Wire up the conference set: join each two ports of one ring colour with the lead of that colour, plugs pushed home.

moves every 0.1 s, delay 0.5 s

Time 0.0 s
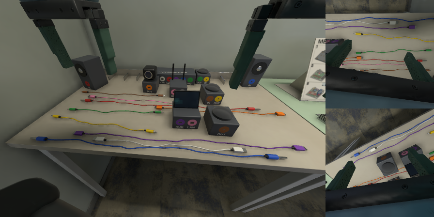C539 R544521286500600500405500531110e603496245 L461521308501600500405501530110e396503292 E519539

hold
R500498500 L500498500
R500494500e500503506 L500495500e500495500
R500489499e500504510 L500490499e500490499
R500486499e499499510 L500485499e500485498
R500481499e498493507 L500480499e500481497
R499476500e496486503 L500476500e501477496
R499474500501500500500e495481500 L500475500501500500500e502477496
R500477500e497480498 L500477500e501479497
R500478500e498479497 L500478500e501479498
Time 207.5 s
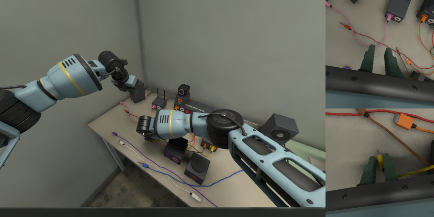C540 R488644351511594532594501466017e550567307 L459581381514588546596500472021e401547299 E500540

hold
R500500500500500500483
hold
hold
hold
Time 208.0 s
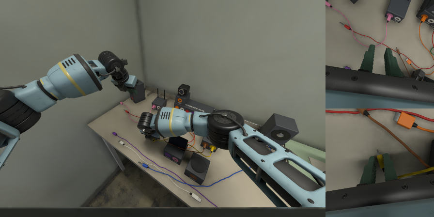C540 R488644351510595528594500466017e550568307 L459581381514588546596500472021e401547299 E500540

hold
hold
R500500500500500500515
hold
hold
hold
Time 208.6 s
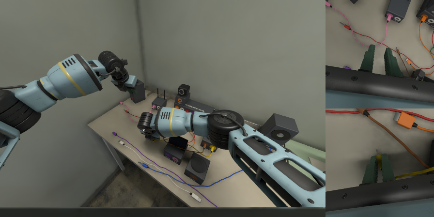C540 R488644351510595528594500466011e550568307 L459581381514588546596500472021e401547299 E500540

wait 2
R500500499500499500495
R500501498500497500500
R501501498499496500500
R501501498499496500500
R500501499499497500500
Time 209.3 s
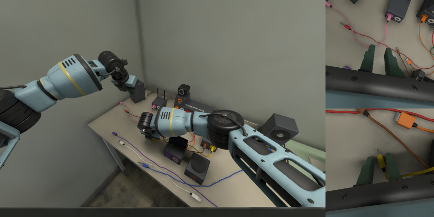C540 R488644351510595528594500466026e550568307 L459581381514588546596500472021e401547299 E500540

R499501499499497500500
R499501498499496501500
R500501498499496501500
R500501498499497500500
R500501498499497500500
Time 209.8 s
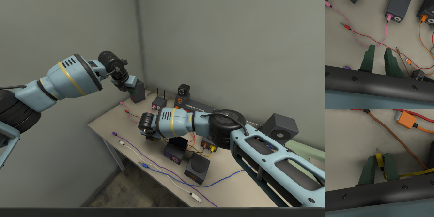C540 R488644350508596527596500472021e551568307 L459581381514588546596500472021e401547299 E500540

R500501499
hold
hold
R500500500500500500480
hold
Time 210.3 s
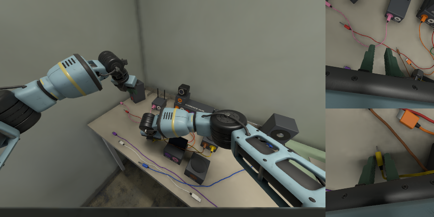C540 R488645349506596526598500479021e553568307 L459581381514588546596500472021e401547299 E500540

hold
hold
hold
hold
R500489501
R502477502
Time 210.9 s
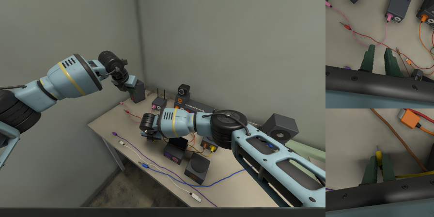C540 R488645349506596526598500479011e553568307 L459581381514588546596500472021e401547299 E500540

R507470506500502500500
R514471510500505500500
R525475519500509500500
R536480527500513500500
R541482530500514500500e519487502
R542483529500513499500
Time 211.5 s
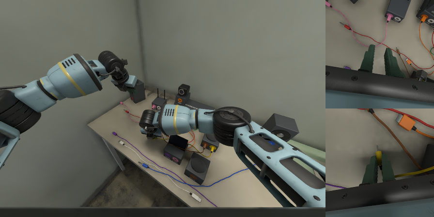C540 R489637350506596526597500478011e555564308 L459581381514588546596500472021e401547299 E500540

R544485525501512499500
R547490520502511499500
R551493514504508498500
R553496508504506497500
R553501502505503497500
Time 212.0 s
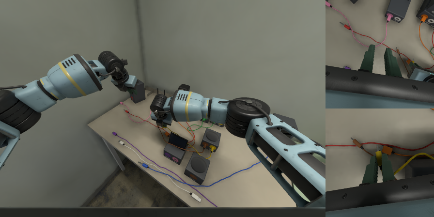C540 R507625364512596524590500457011e565557310 L459581381514588546596500472021e401547299 E500540

R552504497505501496500
R552505495505500496500
R553505494505500496500e541495485
R553505494506500496500e540495483
R553504494506500496500e538497481
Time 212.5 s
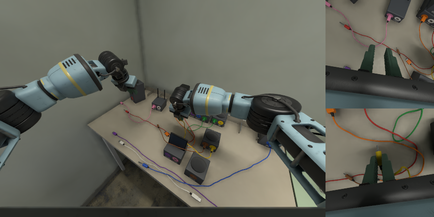C540 R537623370519594530584500445011e584554308 L459581381514588546596500472021e401547299 E500540

R552506494505500496500e535500480
R552507495505500496500e533501479
R550512495505500496500e530504479
R547515496505500496500e525506480
R537516500504500497500e515507486
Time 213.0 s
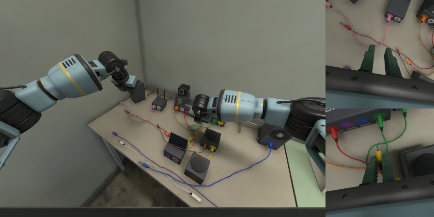C540 R563625368525589539584500445011e606552300 L459581381514588546596500472021e401547299 E500540

R526516505e506507493
R517517509501500499500e500508499
R511516510e497508502
R505509506
hold
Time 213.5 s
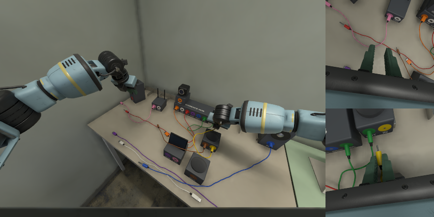C540 R589632367531583547584500445011e620554290 L459581381514588546596500472021e401547300 E500540

hold
hold
R502502504
R504504507500501500500
R503503505
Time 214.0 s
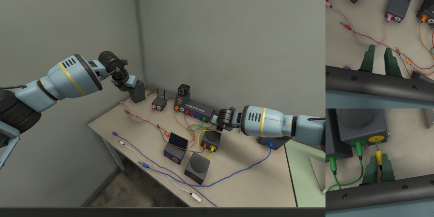C540 R594637370531582547584500445011e619557290 L459581381514588546596500472021e401547299 E500540

R501501501
hold
hold
R504500505
R508500509
